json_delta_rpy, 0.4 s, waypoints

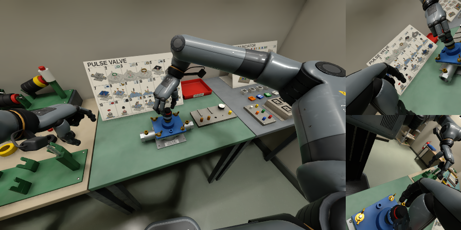R 516 -41 183, 2 0 -100, -58 81 -2, 38, tips 16 20 124, 26 74 124, 6 74 124, -13 40 66. L 419 243 219, 19 -5 -98, -95 24 -19, 46, tips 17 -4 124, 27 -89 125, 6 -44 75, -13 -40 66. Base. Head -8 45. Camera 132 -10 533, 70 -10 -71, -14 -99 0

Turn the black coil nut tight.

{"right": {"position": {"x": -0.8, "y": -1.6, "z": 0.2}, "rotation": {"roll": -0.4, "pitch": 0.0, "yaw": -0.1}, "thumb": {"thumb_x": 0.1, "thumb_y": 0.1, "thumb_z": 0.0}, "index": {"index_x": -0.3, "index_y": 0.1, "index_z": 0.0}, "ring": {"ring_x": -0.3, "ring_y": 0.7, "ring_z": -0.7}}, "left": {"position": {"x": -0.7, "y": -1.0, "z": 0.6}, "thumb": {"thumb_x": 0.2, "thumb_y": 0.3, "thumb_z": 0.0}, "index": {"index_x": 0.3, "index_y": -0.2, "index_z": 0.0}, "middle": {"middle_x": 0.0, "middle_y": 0.0, "middle_z": 0.1}, "ring": {"ring_x": -0.2, "ring_y": 0.2, "ring_z": -0.5}}, "head": {"pan": -0.1, "tilt": 0.0}}
